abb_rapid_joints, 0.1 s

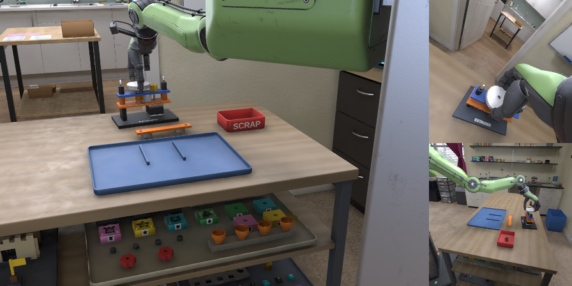R joints 48 23 50 -66 26, 688 -440 972, 2 -1 -100, 78 -63 2, 54, tips 15 10 124, 24 80 126, 6 80 125, -10 42 56. Torso joints 785. Base. Camera -135 445 1245, 51 -78 -36, -84 -54 -1
MoveAbsJ [48.2,23.3,50.2,-65.7,26.0], vmax, fine, tool0;
g_MoveTo 54.5;
Set_thumb [15.3,10.5,124.3];
Set_index [24.4,79.9,125.5];
Set_middle [6.2,80.0,124.9];
Set_ring [-9.8,42.1,55.9];
Set_torso [784.9];
Set_base [0.0,0.0,0.0];

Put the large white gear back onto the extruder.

MoveAbsJ [48.6,23.2,49.1,-65.4,25.2], vmax, fine, tool0;
g_MoveTo 40.0;
Set_thumb [16.0,22.2,123.5];
Set_index [23.7,74.0,125.1];
Set_middle [6.1,74.2,123.9];
Set_ring [-9.8,42.1,55.8];
Set_base [-0.1,0.0,0.0];
